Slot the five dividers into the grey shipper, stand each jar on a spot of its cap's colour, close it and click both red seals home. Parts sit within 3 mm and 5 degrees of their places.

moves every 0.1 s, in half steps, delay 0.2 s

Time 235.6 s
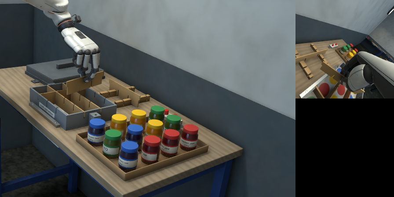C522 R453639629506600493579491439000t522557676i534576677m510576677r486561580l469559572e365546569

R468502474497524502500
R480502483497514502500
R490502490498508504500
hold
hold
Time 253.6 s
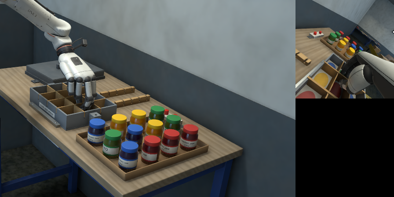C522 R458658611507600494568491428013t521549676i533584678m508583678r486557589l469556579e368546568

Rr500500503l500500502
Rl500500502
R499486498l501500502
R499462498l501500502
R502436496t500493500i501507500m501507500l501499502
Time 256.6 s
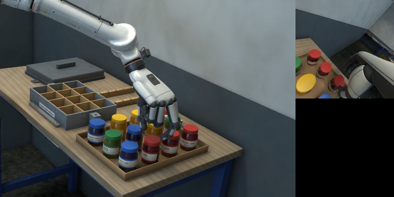C522 R524642540503600499582497443059t521526676i534606677m509606678r486557594l470555585e392553550

hold
R497498500
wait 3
R496496501
hold
hold
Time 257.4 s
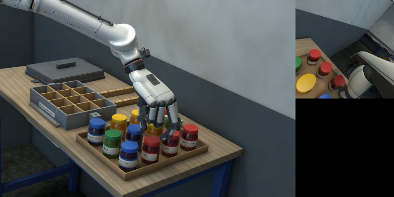C522 R523642540503600498582496443059t521526676i534606677m509606678r486557594l470555585e392553550

hold
R497518500
R494536499
R494542499
R497532500
R497518500
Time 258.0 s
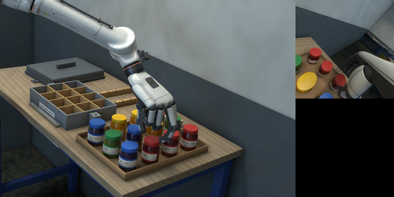C522 R523647540503600498582497443059t521526676i534606677m509606678r486557594l470555585e393553550

hold
hold
Rt500504500i500498500m500498500
Rt500506500i500496500m500496500
Rm500496500
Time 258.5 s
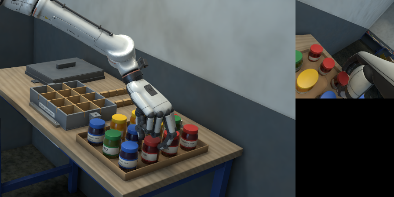C522 R523651540503600498582496443055t521528676i534605677m509605678r486557594l470555585e393554550

Rt500504500i500496500m500496500
Rt500499500m500496500
Rt500498500i500497500m500496500
Ri500497500m500496500
Ri500497500m500501500
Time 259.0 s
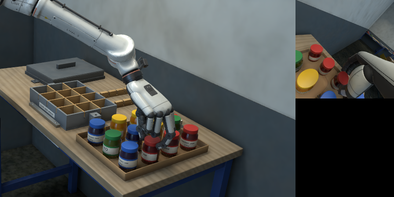C522 R523651540503600498582496443048t521530676i534600677m509599678r486557594l470555585e393554550

Ri500497500
Rt500501500i500501500m500499500
Rt501508499i499498500m500495499r500500498l500500498
Rt501515498i499495499m500492498r500500496l501500496
Rt501519496i499492498m499491497r500500496
Rr500500496l501501496
Rt501518496i499491498m500490497r500500496l501501496
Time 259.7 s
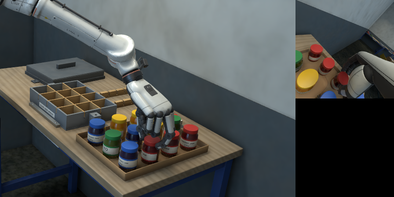C522 R523651540503600498582497443044t521532676i534598678m509598678r486557591l470555582e393554550

Rr500500496
Rr500501496l500501497
R498492501r500501496l500501497
R498472501
R497446500499498498500r499501497l500501497
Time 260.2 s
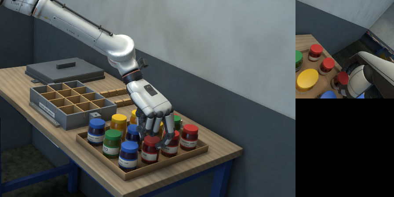C522 R523651540503600498582497443043t521533676i534597677m509597677r486557585l470557576e393554551

R497420500
R492406503r499502498l500501498
R479410518501498502500
R461424534501494502500
R441452551500492500500r500502499l500501500
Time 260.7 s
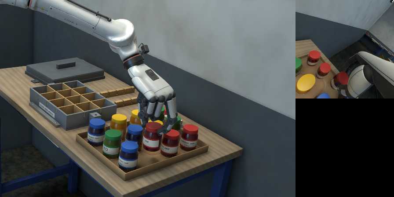C522 R522634541504600498582496444043t521533676i534597677m509597678r486559581l469559573e387550550

R424478561500490500500
R418494568501488502500
R418496571501488502500
R418498571500488503500
R417498569500488503500
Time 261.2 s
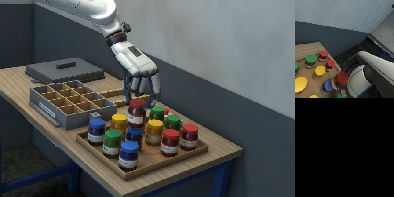C522 R502625558505600498588495452043t521533676i534597677m509597678r486561580l469560572e368544551

R417498569501488502500
R417496569501488502500
R418498571502490503500
R418500571502490503500
R420500569502488503500
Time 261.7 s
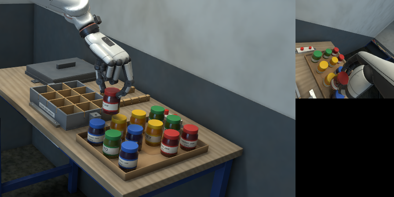C522 R480625577505600498592495461043t521533676i534597677m509597678r486561580l469560572e350542548

R418498568502488503500
R420498569502488503500
R420498569502488503500
R420498569501488504500
R418500571501488504500
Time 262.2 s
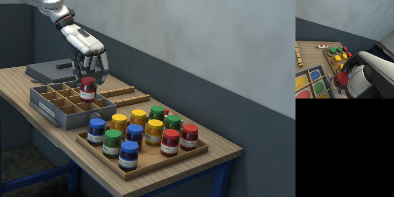C522 R458625596505600499596495471043t521533676i534597677m509597678r486561580l469560572e340543541

R420500569501488502500
R418500571501488502500
R420498569502488503500
R420498569501488504500
R420500569501488504500
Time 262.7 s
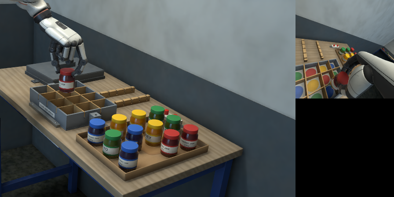C522 R438626613506600499598494480043t521533676i534597677m509597678r486561580l469560572e340544534

R421504568502488503500
R434518559502490503500
R450530544501492504500
R472536526501494504500
R489532508
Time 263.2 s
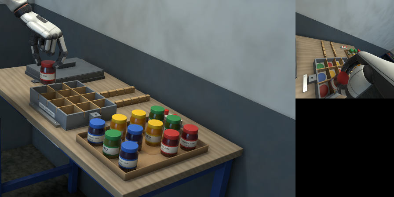C522 R418628630505600500599495490043t521533676i534597677m509597678r486561580l469560572e345543535

R498520501
hold
hold
hold
hold
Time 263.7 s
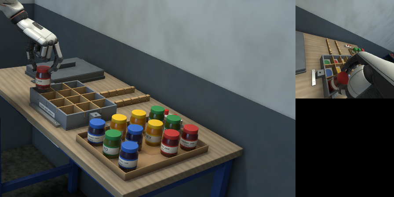C522 R416634632504600500600496492043t521533676i534597677m509597678r486561580l469560572e346543536

hold
hold
R500500497
R502500496
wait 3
R503514500
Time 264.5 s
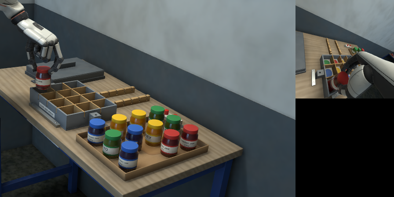C522 R416634632504600500600496492043t521533676i534597677m509597678r486561580l469560572e346543536

R504534502
R503554500
R500560500
R499550498
R500532497
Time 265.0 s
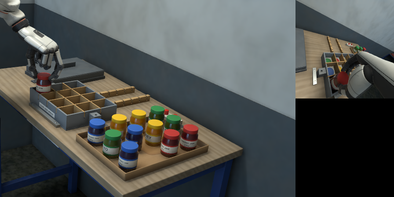C522 R416645633503600500600497492043t521533676i534597677m509597678r486561580l469560572e347543541

R500514497
hold
hold
hold
R499500498
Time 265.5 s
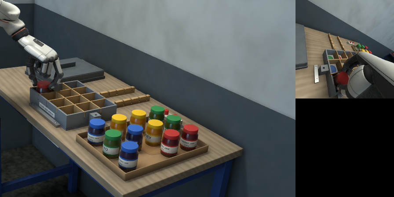C522 R416650633504600500600497492043t521533676i534597677m509597678r486561580l469560572e348542543

R499504498
R499504498
R500504497t500513498i499494499m499493498
Rt500504499i500498499m500497499
Rt500499500i500501500m500501500
Rt500499500i500501500
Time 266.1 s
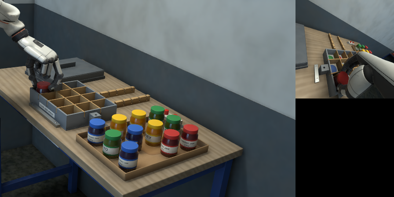C522 R416651633504600501600497492045t521531676i534598677m509598678r486561580l469560572e348542543

Rt500499500i500502500m500502500
Rt500498500i500502500m500502500
Rt500497500i500503500m500503500
hold
Rt500499500i500502500m500503500r500499502l501497504
Rr500497509l500498504
Rt500501500i500501500r500498506l500499506
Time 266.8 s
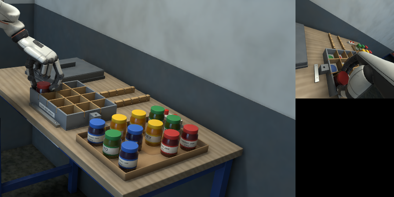C522 R416651633504600500600497492053t521528676i534602678m509602678r486561580l469560573e348542543

Rl501499503
Rr500500503l501500502
R500494500l501500502
R500474497r500500503l500500502
R504454492t500497500i500503500m500503500r500500503l500500502
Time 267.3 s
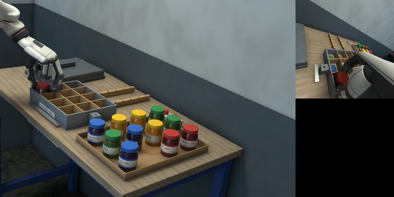C522 R416651633504600500600497492053t521529676i534603678m509604678r486558588l469557579e348542543

R523452473r500500503l500500502
R542464452l500500502
R558482430r500499502
R567494418l501499501
R570500413l501499501
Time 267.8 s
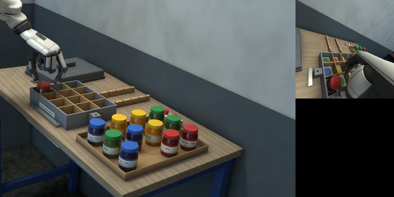C522 R422642626503600501600497492059t521526676i534606678m509607678r486558593l469557583e343544535

R570500416l501499501
R571500415l501499501
R572502412
R573502414
R573500414
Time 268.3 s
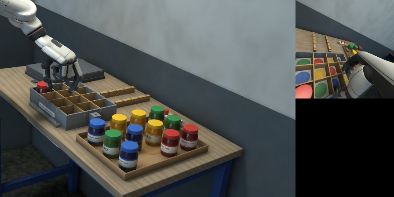C522 R443642601502600501600498492059t521526676i534606678m509607678r486557594l470555584e334545534

R573500414
R570500416
R571502415
R571500415
R567500418
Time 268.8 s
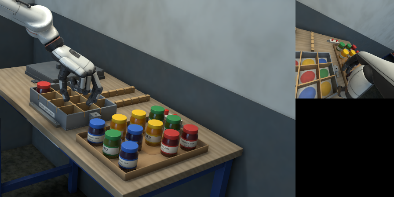C522 R463642578503600501600497492059t521526676i534606678m509607678r486557594l470555584e336543543

R559500429
R544502445
R528502464
R514500482
hold
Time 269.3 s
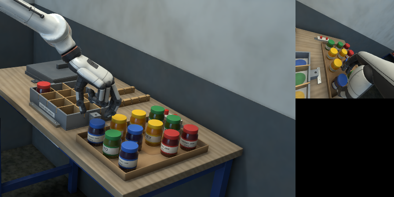C522 R476642562503600500600497492059t521526676i534606678m509607678r486557594l470555584e346542547

R502498499
hold
hold
hold
hold
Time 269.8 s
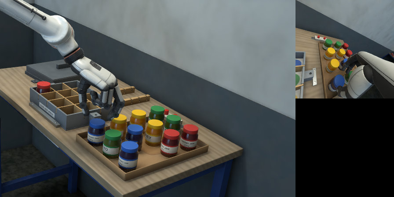C522 R477642561504600500600496492059t521526676i534606678m509607678r486557594l470555584e346542547

R497520500
R496538498
R498542497
R499532498502502499500
R498518501
R498506501
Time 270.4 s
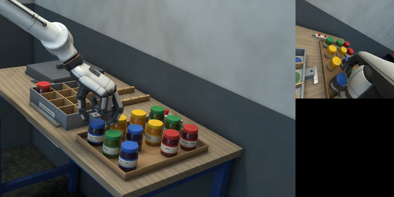C522 R477649561504600500600496492059t521526676i534606678m509607678r486557594l470555584e349542548

hold
Rt500502500i500498500m500497500
Rt500505500i500496500m500495500
Rm500495500
Rt500504500i500496500m500495500
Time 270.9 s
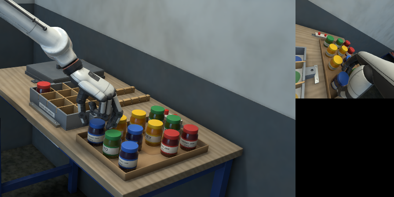C522 R477651561504600500600496491055t521528676i534604678m509604678r486557594l470555584e349542548

Rt500503500i500496500m500495500
Rt500503500i500496500m500495500
Rt500499500i500496500m499500500
Ri500496501m500501500
Rt500503499i499500500m500498499
R499500498t501511498i499497499m500494498r500501497l500501498
Rt501518497i499494498m500491497r500500496l501500496
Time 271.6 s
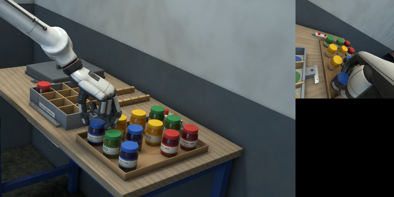C522 R477651561504600500600496491047t521530676i534598678m509599678r486557594l470555584e349542548

Rt501519496i499492498m500490497r500500496l501501496
Ri499491498r500500496l501501496
Rr500500496l501501496
Rr500501496l500501497
Rr500501496l500501497
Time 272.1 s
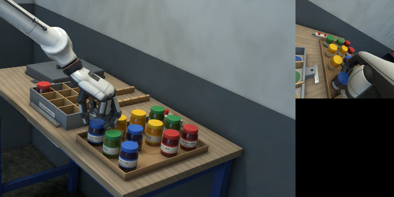C522 R477651561504600500600496491043t521533676i534598678m509598678r486557587l470557578e349542548

Rr499501496l500501497
R500494500
R500474500r499501497l500501497
R500446500
R498420501i499492498r500502498l500501498
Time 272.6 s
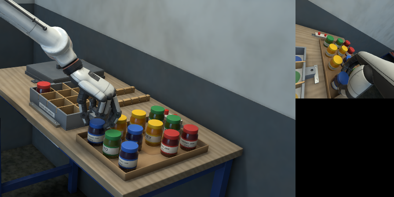C522 R477648561504600500599496491043t521533676i534598678m509598678r486558581l469559573e349542548

R494406505
R487408522
R475426543r500502499
R461456569
R450478587
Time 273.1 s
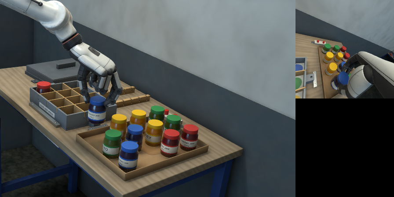C522 R474628565505600500599495491043t521533676i534597678m509598678r486560580l469559572e339543546

R446494595
R446498592
R447498594500498503500
R444498596
R444500596
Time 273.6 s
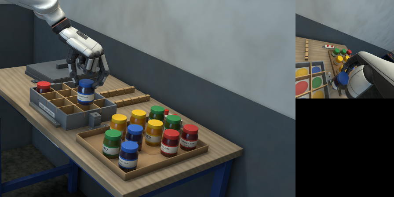C522 R459625592505600499599495491043t521533676i534597678m509598678r486561579l469559572e335544539

R447500594
R447500594
R446500595
R446500595
R447498594
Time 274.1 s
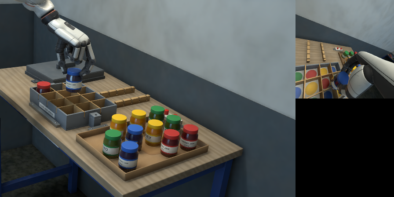C522 R444625618505600499599495491043t521533676i534597678m509598678r486561579l469559572e341543538

R447500594
R448502591
R456518575
R467532557
R483538530
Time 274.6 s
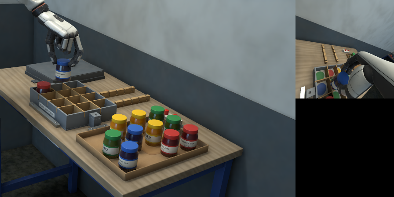C522 R431628641504600499599496491043t521533676i534597678m509598678r486561579l469559572e350542548

R494530512
R498518501
R500506497
hold
hold
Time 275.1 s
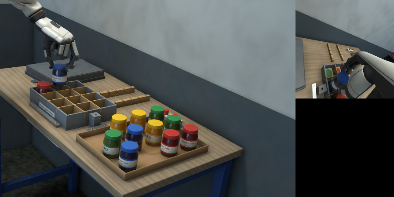C522 R429634644504600500600496491043t521533676i534597678m509598678r486561579l469559572e352542552

hold
R499514498502500499500
R499534498
R499554498
R500560497
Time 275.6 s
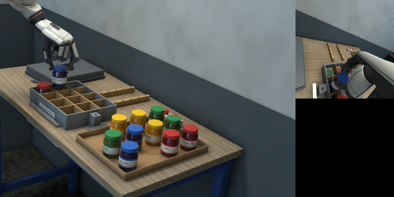C522 R429638644504600501600496491043t521533676i534597678m509598678r486561579l469559572e352542552

R500552497
R500534497
R499514498
hold
hold
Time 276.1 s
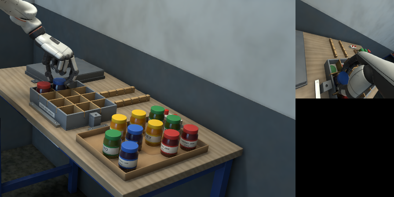C522 R429650644504600501600496491043t521533676i534597678m509598678r486561579l469559572e354543557

R500496497
hold
R500500497
R499502498
R499502498
R499504498t500513498i499495499m499492498
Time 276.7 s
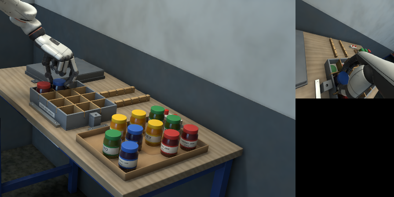C522 R429651644504600501600496491043t521533676i534597678m509598678r486561579l469559572e354543557

R500502497t500504499i500498499m500497499
Rt500499500i500501500m500501500
Rt500499500i500501500
Rt500499500i500502500m500502500
Rt500498500i500502500m500502500
Rt500497500i500503500m500503500
Rt500498500i500502500m500502500
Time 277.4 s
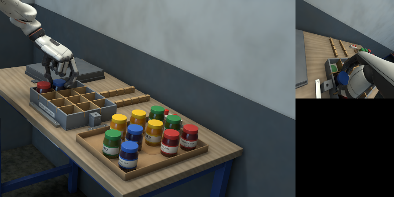C522 R429651644504600501600496491048t521531676i534600678m509600678r486561579l469559572e354543557

Ri500502500m500502500r500497504l501498505
Rr500496506l500498504
Ri500501500m500501500r500499507l501497508
Rr500499504l500499504
Rr500500503
R500494497r500500503l500500502
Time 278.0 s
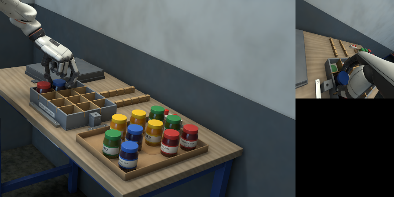C522 R429651644504600501600496491053t521529676i534603678m509604678r486558587l469556579e354543557

R500472497i499501500r500500503
R506452495t500498500i499503500m500503500r500500503l501500502
R529450486r500500503l501500502
R558464474l501500502
R584480463r500499502l500500502
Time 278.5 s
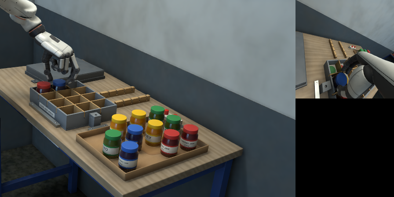C522 R430645643504600501600496491056t521528676i533605678m509605678r486558591l469556582e353543554

R600494456l500499502
R601500455
R603500454
R601500455
R604500456
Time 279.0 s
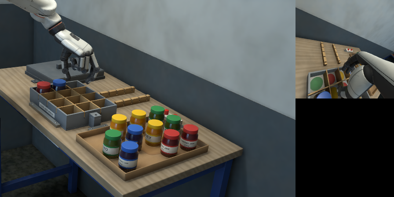C522 R455641633503600501600497492058t521527676i533606678m509607678r486557594l470555585e358543557

R604500456
R606500454
R601500455
R601500455
R601500455
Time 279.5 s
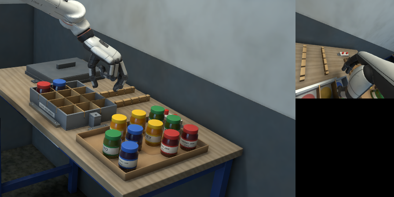C522 R485641621503600500600497492058t521527676i533606678m509607678r486557594l470555585e370546562

R602500457
R604500456
R602500457
R596500459
R586500461
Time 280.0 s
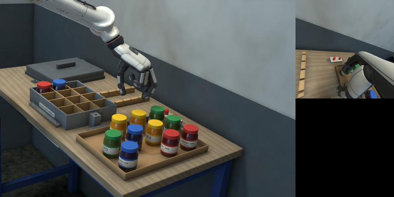C522 R511642610503600500600497492058t521527676i533606678m509607678r486557594l470555585e387552565

R563500471
R540500483500500497500
R520498493
hold
hold
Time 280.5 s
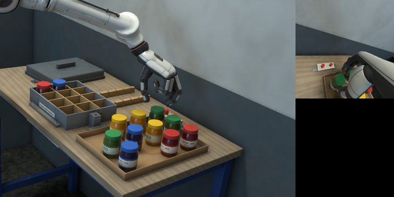C522 R529642603503600500600497492058t521527676i533606678m509607678r486557594l470555585e398558565

hold
hold
hold
hold
hold
R497498500
